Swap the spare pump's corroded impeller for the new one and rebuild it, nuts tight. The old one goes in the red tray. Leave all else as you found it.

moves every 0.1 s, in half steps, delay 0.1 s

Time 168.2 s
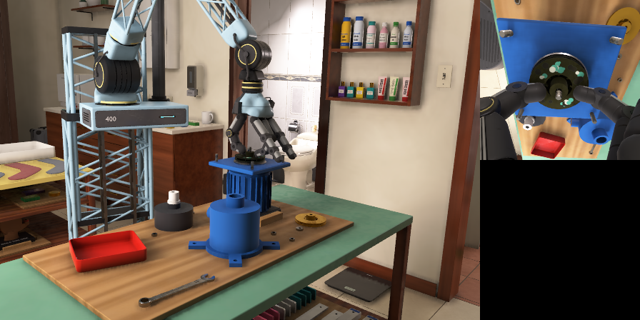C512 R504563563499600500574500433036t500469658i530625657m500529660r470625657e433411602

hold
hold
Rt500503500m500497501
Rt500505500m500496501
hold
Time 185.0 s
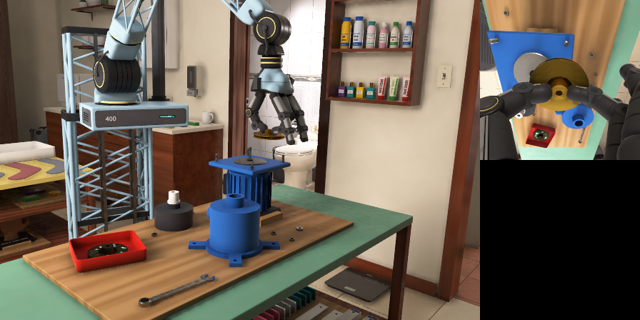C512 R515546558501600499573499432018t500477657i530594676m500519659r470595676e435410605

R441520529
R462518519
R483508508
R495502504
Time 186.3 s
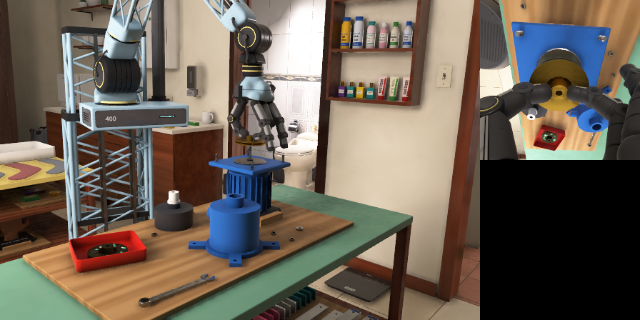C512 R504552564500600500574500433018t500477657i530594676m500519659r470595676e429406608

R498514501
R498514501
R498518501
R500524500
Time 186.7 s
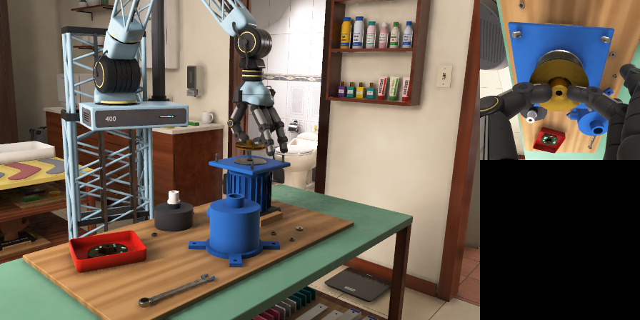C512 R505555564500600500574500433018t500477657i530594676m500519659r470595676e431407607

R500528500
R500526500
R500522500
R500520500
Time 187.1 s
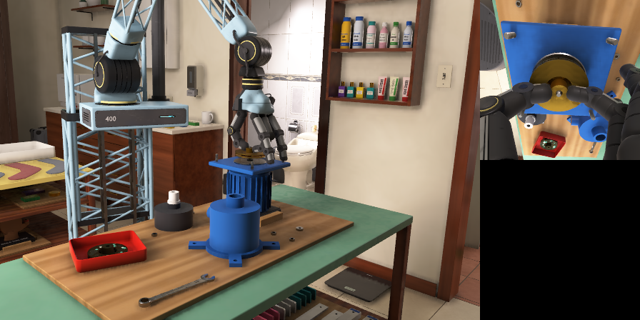C512 R504561564500600500574500433018t500477657i530594676m500519659r470595676e433409605

hold
hold
hold
R500498500
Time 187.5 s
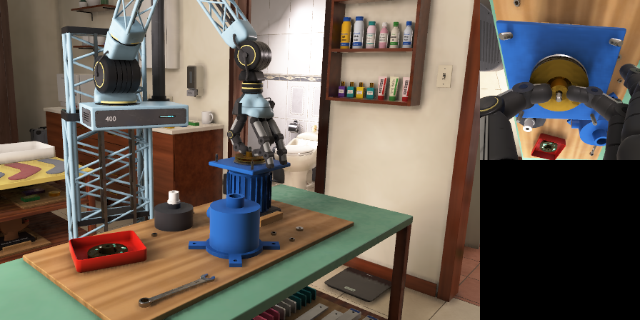C512 R504563564500600500574500433018t500477657i530594676m500519659r470595676e434411604

R500500500t500512494m500478487
Rt500504498m500492496
R500498500t500499500m500499500
R500496500m500501500
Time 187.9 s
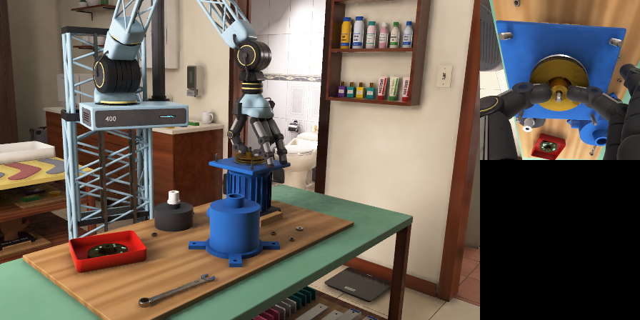C512 R505563564500600500574500433019t500476657i530594676m500519660r470595677e434411604

hold
R500496500t500500499m500500499
R500494500t500497499i500502499m500502499r500502499
R500480500t500494500i500511495m500506499r500511494
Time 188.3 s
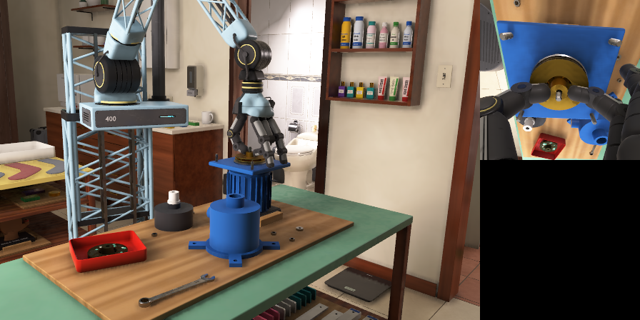C512 R505563564500600500574500433022t500475657i530594676m500521660r470595676e434410604

R502468499i500516491m500507500r500517491
R511456492t500498501i500521488m500505501r500519489
R527454483i500519487m500502501r500516489
R549464466i500514490r500512490
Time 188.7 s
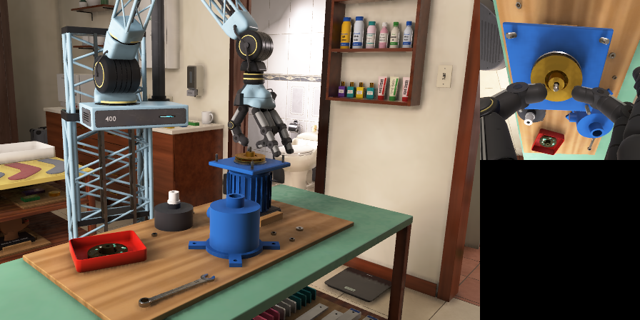C512 R506555563500600500574500433033t500470657i530612666m500527660r470613667e432408606

R565484454500502500500i500508493r500509492
R578506444500504500500i500505496r500509492
R580522440499506498500
R577536440499510498500r500505496
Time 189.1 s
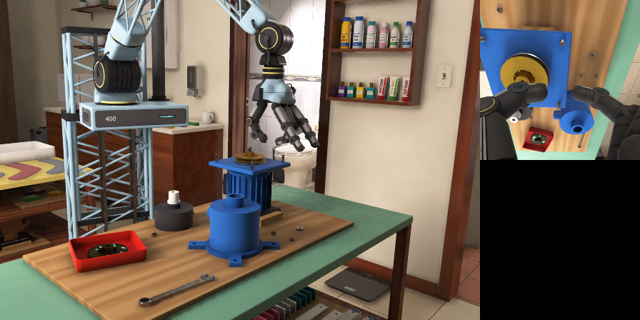C512 R520553553500600500573500431033t500471658i530624657m500527660r470620661e438414602

R573548441498512497500r500505496
R568562444498514497500r500503497
R559572446495516496500r500501499
R551582452495520496500r500501499
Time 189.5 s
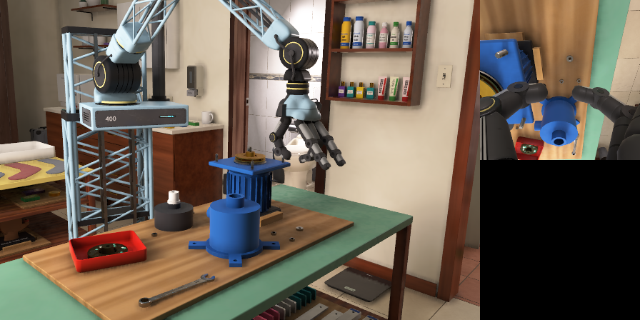C512 R535564541501600500566499425033t500471658i530625657m500527660r470624658e451429593

R543590458494524495500e548572474
R526596468494530495500e542562483
R510596483491536494500e540548497
R490594500489540496500
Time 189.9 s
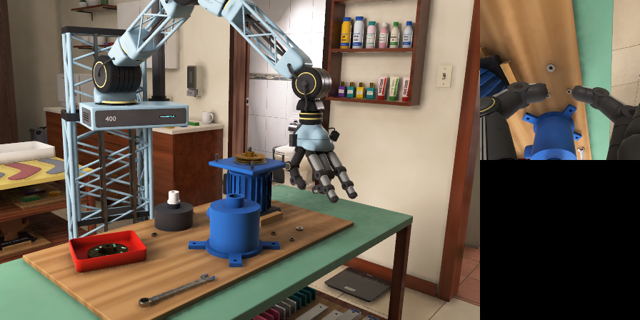C512 R543583532502600496551496414033t500471658i530625657m500527660r470623659e462444588

R478588514489542496500
R475568516492534496500
R480542513495524496500
R488520507
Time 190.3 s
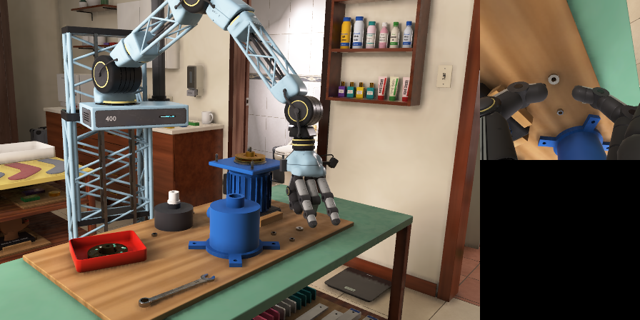C512 R539599535503599490526489404033t500471658i530625657m500527660r470623659e469450591

hold
R500500500498500501500
hold
hold
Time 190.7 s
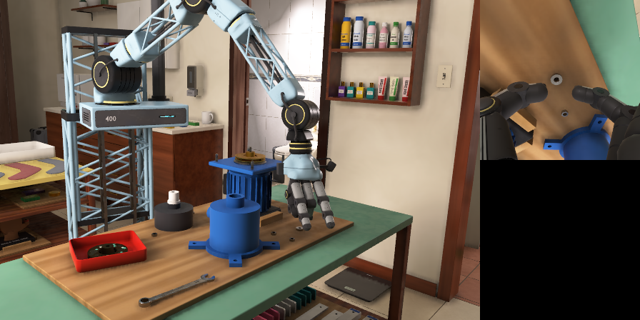C512 R538600535502599488523488403033t500471658i530625657m500527660r470623659e470450592

R500508500500504500500
R500518500500510500500
R501528502500512500500
R501532502499512498500
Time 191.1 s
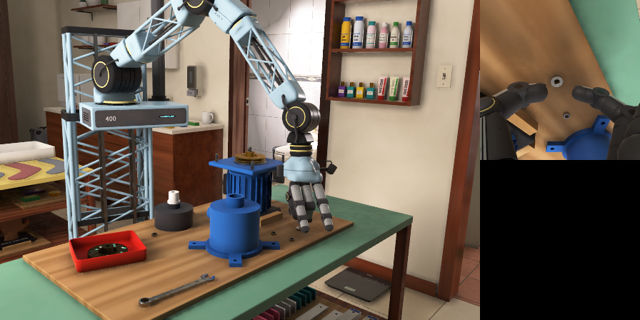C512 R538603535502599488519488402033t500471658i530625657m500527660r470623659e472451593

R498528501
R498518501
R500510500
R500504500
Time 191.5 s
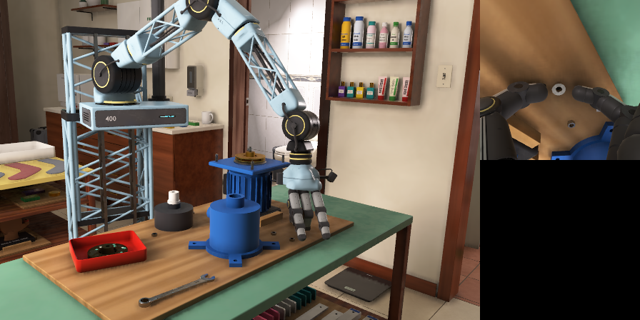C512 R538608535502599488515488402032t500471657i530625657m500527660r470623659e474455593

hold
Rt500500501
R499502498500502500500t500501501m500498500
Rt500504501m500495500
Rm500495500
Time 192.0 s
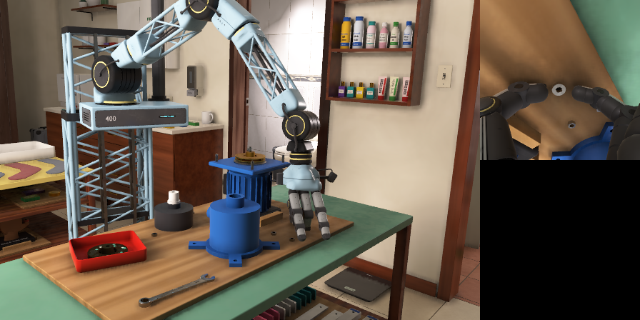C512 R538608535502599488514488402031t500472657i530625657m500526660r470623659e474455593

Rt500504501m500495500
Rm500495500
Rt500503500m500495500
Rt500503500m500495500
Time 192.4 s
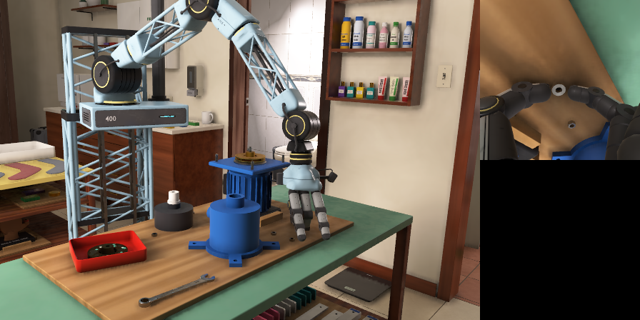C512 R538608535502599488514488402021t500476658i530625657m500520660r470623659e474455593

Rt500503500m500495500
Rt500503500m500495500
Rt500504500m500495500
Rt500504500m500498500
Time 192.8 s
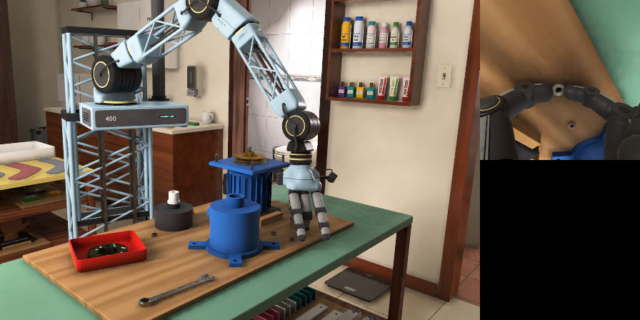C512 R538608535502599488514488402013t500479658i530625657m500515660r470623659e474455593

Rt500500499i500499501m500498498r500501499
Rt500502499i500495504m500495497r500498501
Ri500493506r500495504
Rt500503499i500493506m500494497r500494505
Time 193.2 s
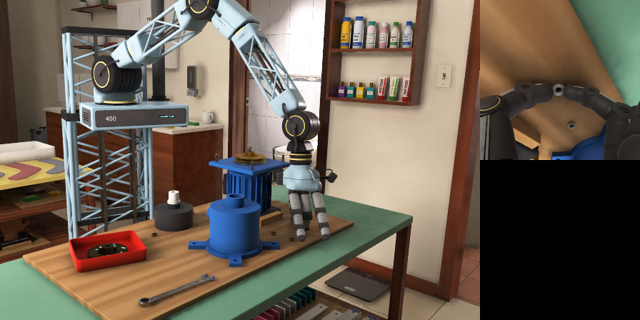C512 R538608535502599488514488402012t500479657i530622659m500515660r470620661e474455593

R498498501i500492506m500493497r500496503
R498492501i500492506r500497502
R500484500i500492506r500496502
R502472499i500492505r500498502
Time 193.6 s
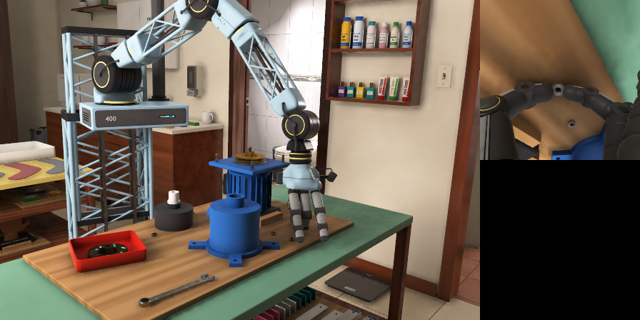C512 R538607535502599488514488402012t500479658i530613666m500514660r470610669e474454593

R503456498500498500500t500504498i500492505
R504440495500496500500
R506424491500490500500i500493504r500499500
R508412487500486500500r500497502
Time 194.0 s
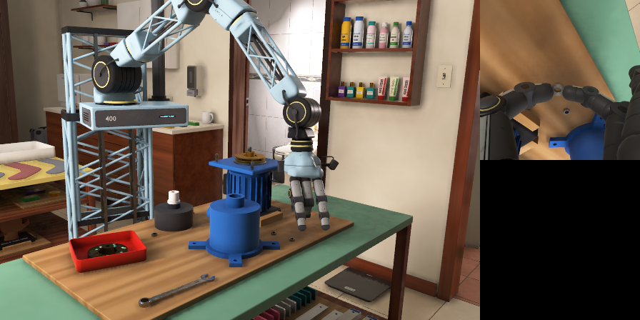C512 R539597535502599488516488402011t500479658i530605672m500514660r470609670e471449594

R503404490500484500500r500496503
R492406499501482502500i500497501r500495503
R478412511501480502500r500498501
R468418521500478500500i500497501r500502499
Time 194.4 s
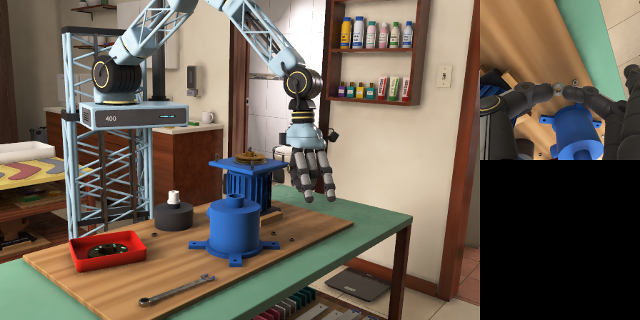C512 R538578533504599488528488405011t500479658i530599675m500514660r470604673e464439596

R455426536500478500500i500496501r500500499
R443432545501476502500
R434438552501476502500m500495498r500499500
R429440558503476500500r500495502
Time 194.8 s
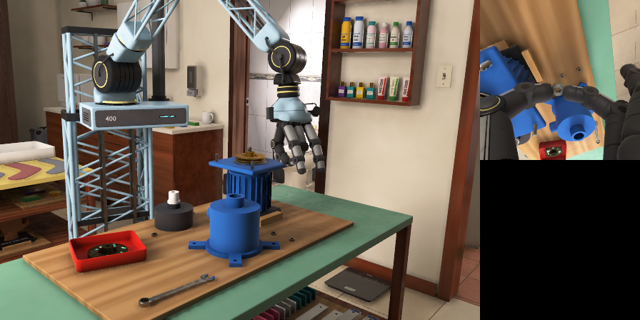C512 R528563541506599488544487411011t500479658i530595676m500514660r470603673e452424601

R427440562503476500500r500494503
R427444562501474502500
R428458561501472502500r500494502
R435474561501470502500
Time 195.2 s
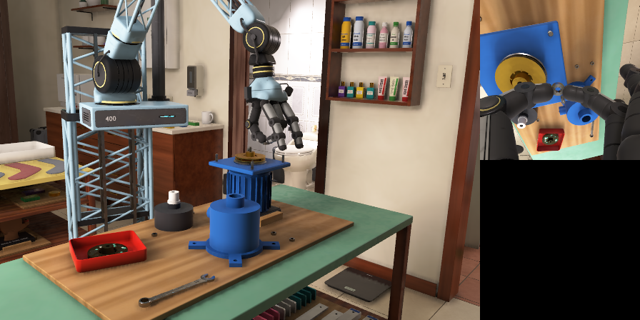C512 R513551554508599490560487421011t500479658i530595676m500514660r470598675e436409610

R450498547501472502500e454476512
R469516535501476502500
R486518518
R496508508503496500500
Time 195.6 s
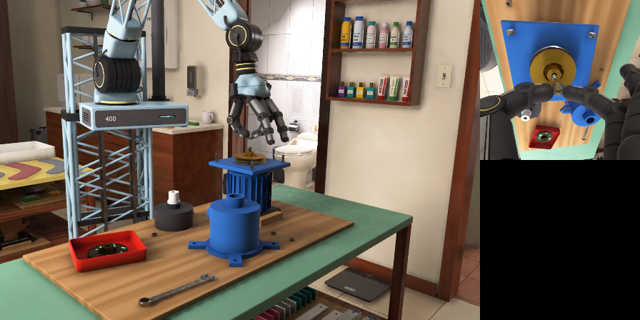C512 R504551563509599491573487433011t500479658i530595676m500514660r470594676e426402614

hold
hold
hold
hold
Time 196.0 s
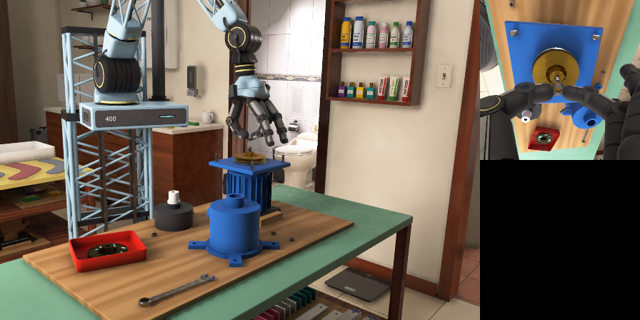C512 R504551564509599492574488434011t500479658i530595676m500514660r470594676e426402613

R502504499502500503500
R503508498505500506500
R503514498508500511500
R503518500510500513500
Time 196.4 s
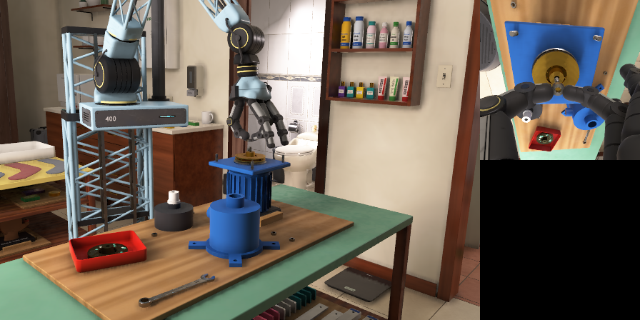C512 R505552564506600494574492433011t500479658i530595676m500514660r470594676e427403612

R504518499506500508500
R502520499502500503500
R500518500
R498518501
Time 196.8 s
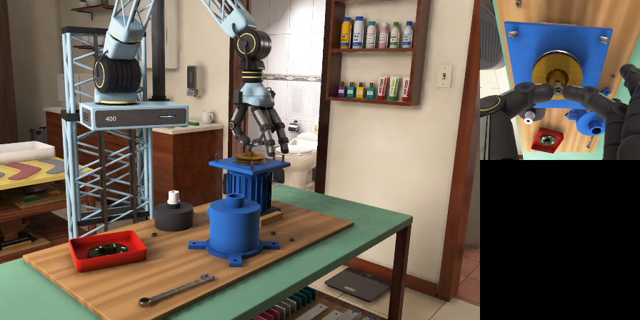C512 R505556563501600498574498433011t500479658i530595676m500514660r470594676e431407608

R500518500
R500514500
R500508500
hold
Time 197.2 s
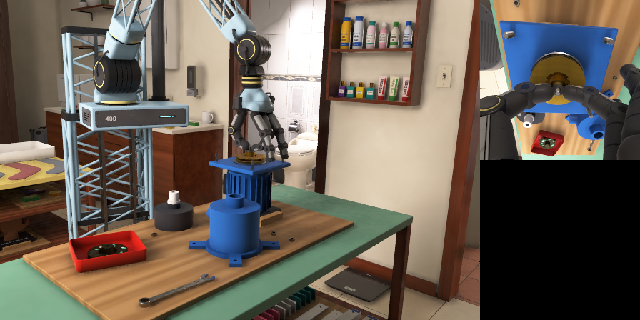C512 R505560564501600498574498433011t500479658i530595676m500514660r470594676e433409607

hold
R500500500t500502499m500497499
Rt500500501m500499500
R500498500t500499500m500501500
R500496500
Rt500498500m500502500
R500494500t500496500i500513494m500507500r500513494
R500484500t500496500i500517491m500507500r500520489
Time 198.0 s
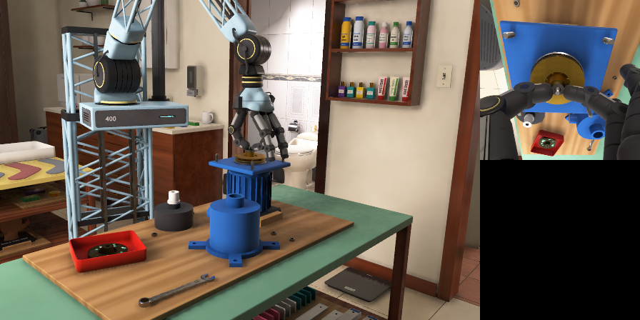C512 R505559564501600498574498433013t500478658i530595676m500515660r470594676e433408607

R499474498t500498500i500521488m500506500r500523487
R491470492500506500500i500518488r500518487
R483474480498516501500i500513490r500512491
R460492460498534501500t500501500i500508493r500507494
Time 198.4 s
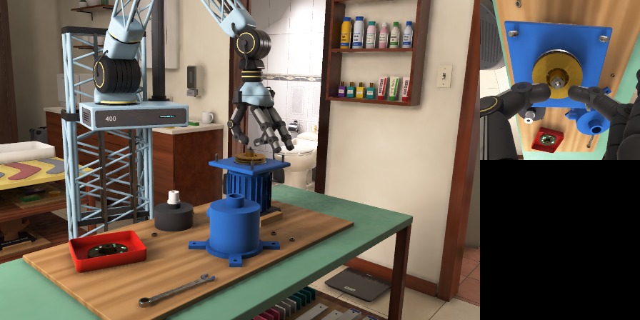C512 R504555563501600498573498432023t500475658i530616664m500521660r470617663e431407608

R439512445497552502500
R425526433497562502500i500505496
R427526432497562502500i500505496r500501499
R428526434495562504500
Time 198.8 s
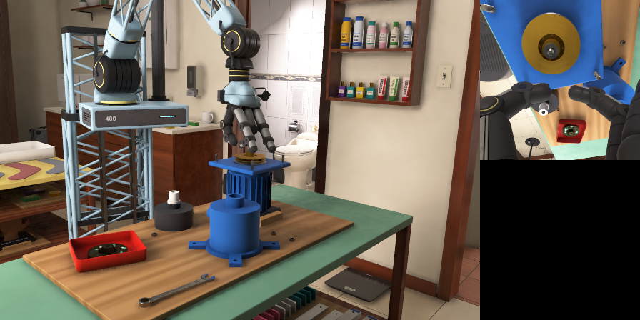C512 R493556553499600496547497412023t500476658i530619662m500522660r470624658e429406608

R429526438495562504500i500504497
R433530443495562504500
R435532446496562505500
R440534453496562505500
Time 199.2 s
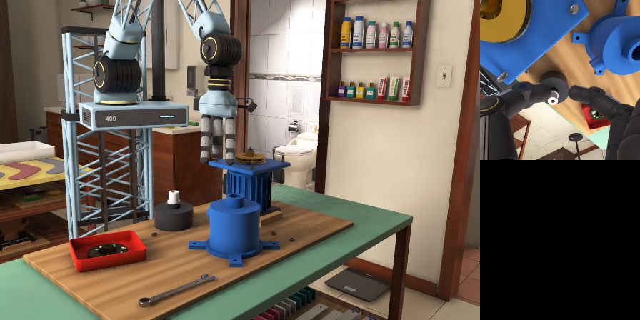C512 R478561540495600495504495400023t500476658i530624657m500522660r470624657e431408605

R446536458496562505500
R448540464496562505500
R453544470498562504500
R458548477499562506500
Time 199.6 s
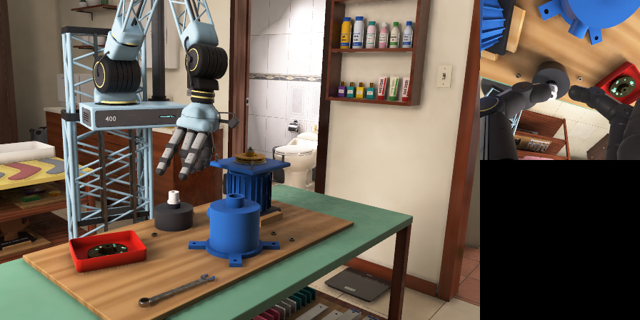C512 R466569531490599497459493409023t500476658i530624658m500522660r470624657e436414600

R460548480499562506500
R462550483501562504500
R462550483501562504500
R462550483501562504500e517540462
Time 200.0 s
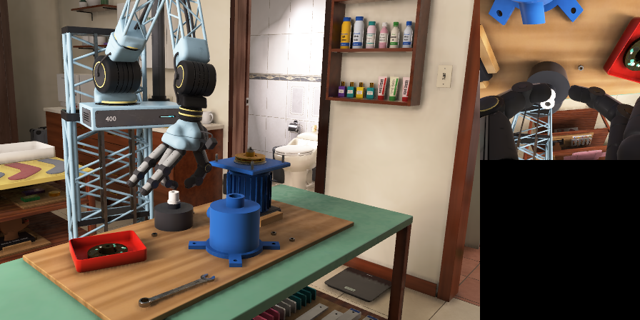C512 R458579526486599503423491437023t500476658i530624658m500522660r470624657e442421594

R464550485501562504500
R461550484502562503500
R461550484502562503500
R464548485502560503500
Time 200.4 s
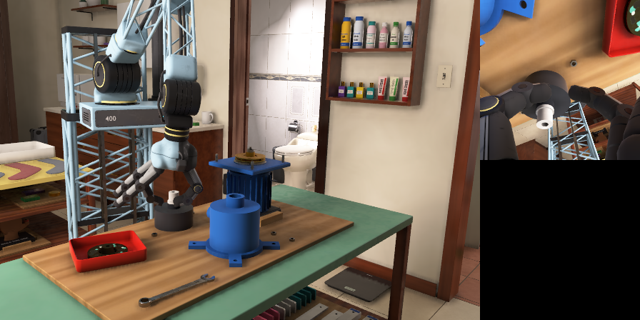C512 R450590523486598511403489477023t500476658i530624658m500522660r470624657e445430586

R465544486502554503500
R474532489503540500500
R484520492500526500500
R493510498500512500500
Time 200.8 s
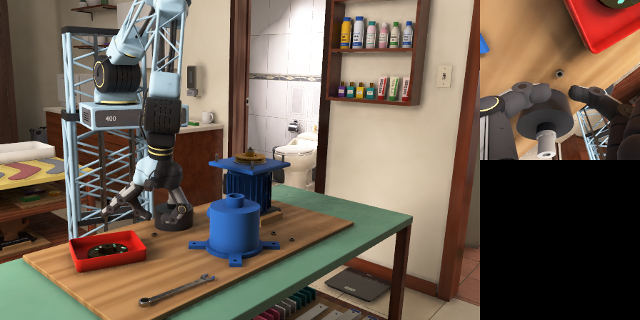C512 R443599521490598517402487515023t500476658i530624658m500522660r470625657e446438579

R497502500
hold
hold
R500508503
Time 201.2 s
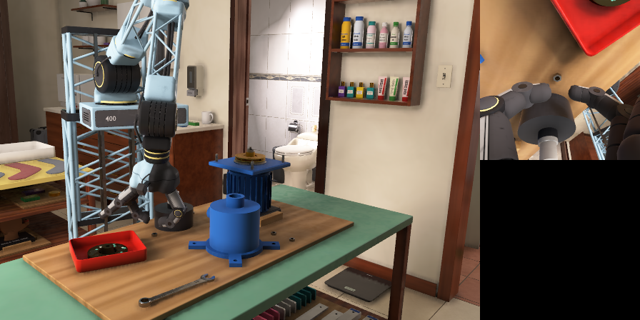C512 R442600520491598518403487520023t500476658i530624658m500522660r470625657e446439578

R498520501
R498530501499500498500
R498534501
R498528501
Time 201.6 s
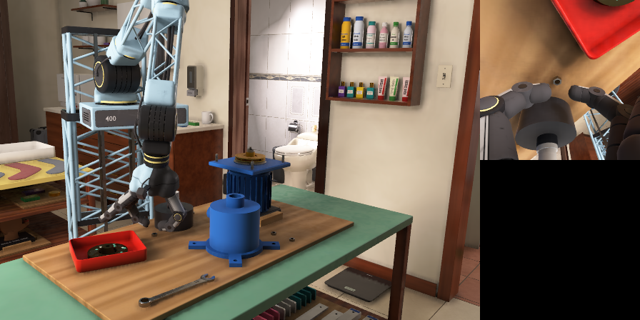C512 R442604520491598518403488520023t500476658i530624658m500522660r470625657e446441576

R500520500
hold
hold
hold
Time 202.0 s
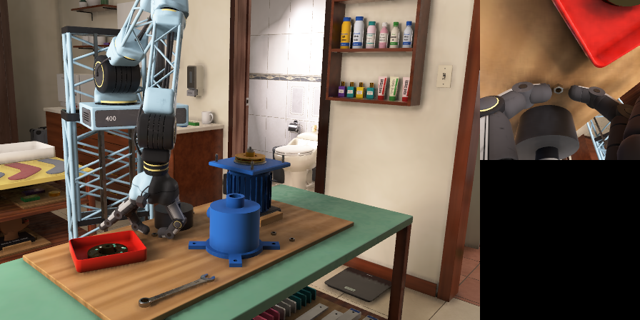C512 R442608520492598517403488520022t500476657i530624658m500522660r470625657e446444574

Rt500503501m500496500
Rt500504501m500495500
R498504501m500495500
Rt500504500m500495499
Rm500495500
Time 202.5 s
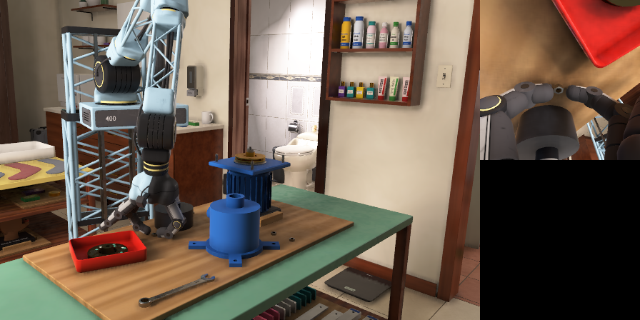C512 R442608520492598517403488520015t500480657i530624658m500518660r470625657e446444574

Rt500503501m500495500
Rt500503501m500495500
Rt500503501m500495500
Rt500499500m500498499
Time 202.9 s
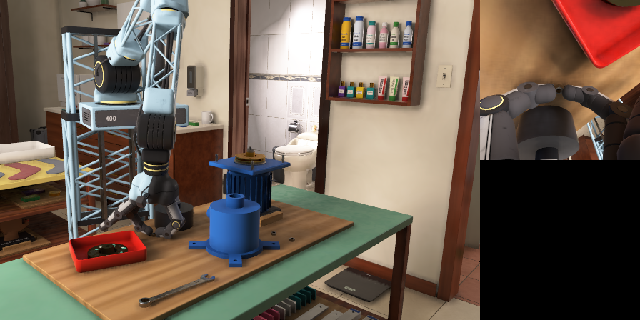C512 R442608520492598517403488520006t500483658i530624658m500513661r470625657e446444574

Rt500501499i500498502m500495497r500495504
R500502503t500501498i500494505r500493506
R501498502t500503499i500491507m500494497r500493506
R501490502i500491507m500495498r500492506
R500480500i500492506r500492506
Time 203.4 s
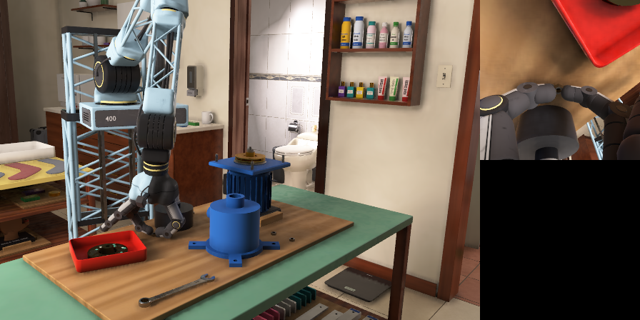C512 R442608520492598517403488520006t500482657i530619662m500512660r470619662e446444574

R498468501500498500500i500492505m500496499r500492506
R498454504500494500500t500502499i500495503m500498499r500492505
R514440515500486500500i500498501r500495503
R541432532501476502500i500499500r500498501
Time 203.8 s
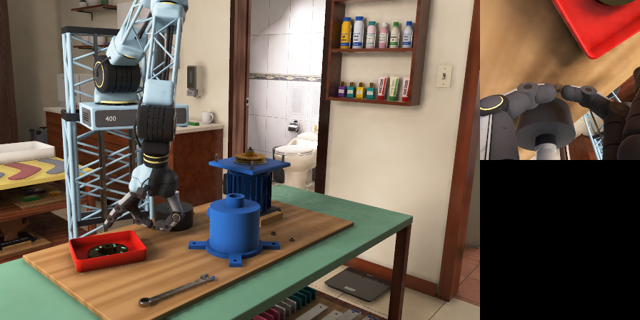C512 R442602521491598517402488519005t500482658i530609669m500511660r470610668e445439577

R562428543501468502500i500501500r500502499
R569428549501466502500
R569426549500466500500
R569426549500466500500t500503499i500501499m500497499
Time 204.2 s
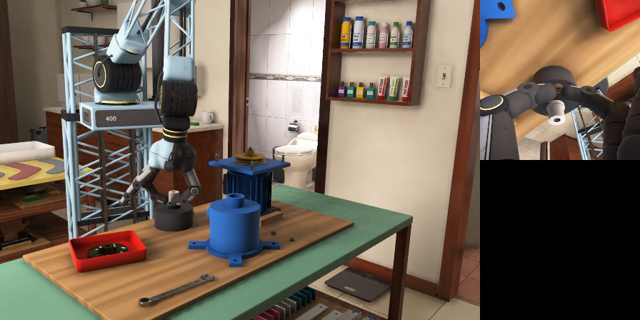C512 R452587529488598515401488498005t500482658i530610669m500511660r470609669e448429590

R569426549503466500500t500503498i500502499m500496498r500499501
R569428549503466500500i500501499m500497499
R567428547500466500500m500496498r500498501e490460557
R567428550500466500500i500501499m500495498r500499500
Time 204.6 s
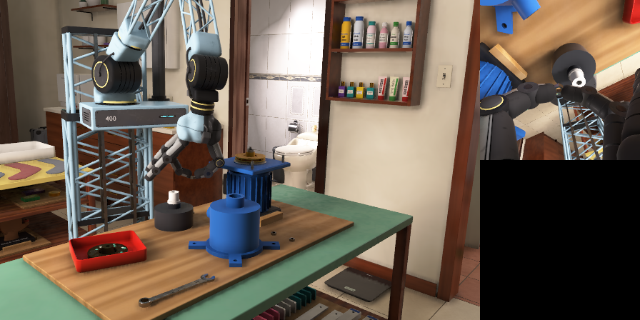C512 R467571538484598512404488474005t500483658i530613667m500512660r470609669e449419604

R567428550501466502500t500502499i500505496m500497499
R569434549501466502500i500508494
R573444551502466499500i500508494r500501499
R574458552502466499500t500503499m500496498
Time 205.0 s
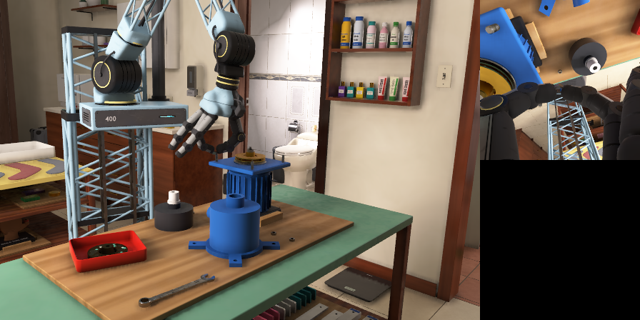C512 R481557548482598507414487451005t500483658i530608670m500512661r470608669e446411616

R575474551500468500500r500501499
R578492554501470502500
R566502548501474502500r500501499
R547506533502482499500
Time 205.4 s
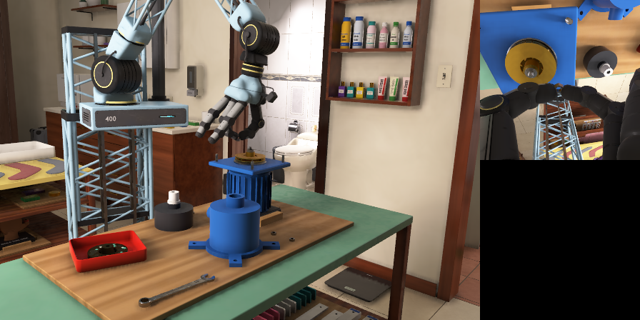C512 R497550559480598503428487432005t500483658i530612668m500512661r470609668e449410624

R525504517500490497500
R509502506
hold
hold
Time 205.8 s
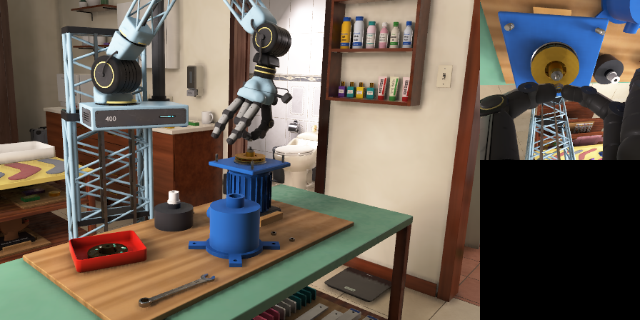C512 R504551564481598501434488426005t500483658i530612668m500512661r470609668e451411625

hold
R499502498502500499500
R499504498502500496500
R498508497501500492500
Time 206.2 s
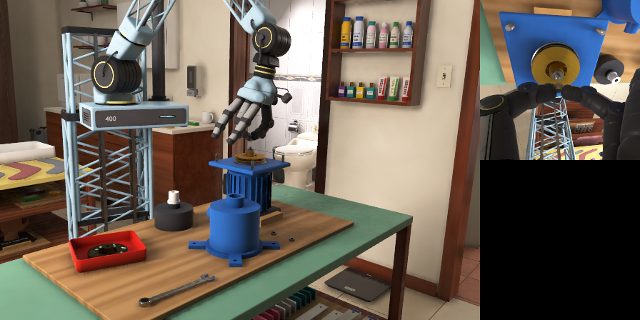C512 R504552564481598501434488426005t500483658i530612668m500512661r470609668e451411625

R498510497500500490500
R500510497501500492500
R502512499
R500514500500500497500
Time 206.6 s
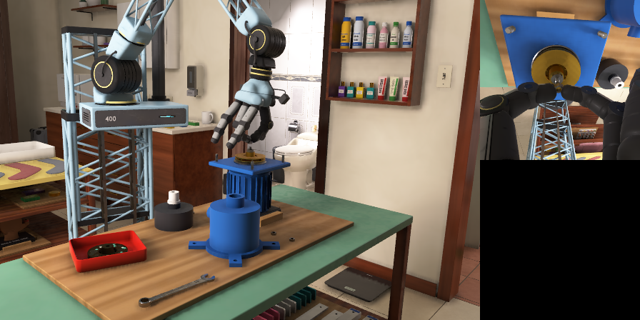C512 R504553563487599502433493426005t500483658i530612668m500512661r470609668e449410623

R498514501
R498510501
R500508500
hold
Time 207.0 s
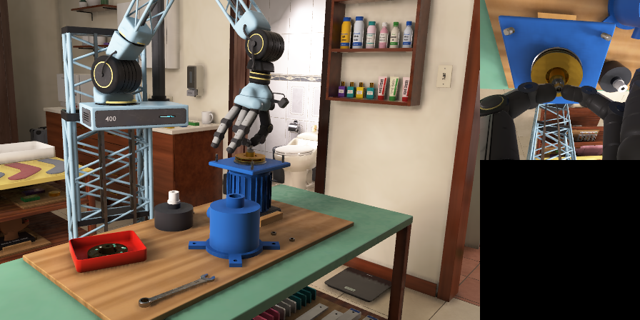C512 R504556564488599502433494426005t500483658i530612668m500512661r470609668e450411622

R499502498
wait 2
Rt500501499i500503498m500498499
Rt500501500i500501500m500499500
Rt500499500m500501500
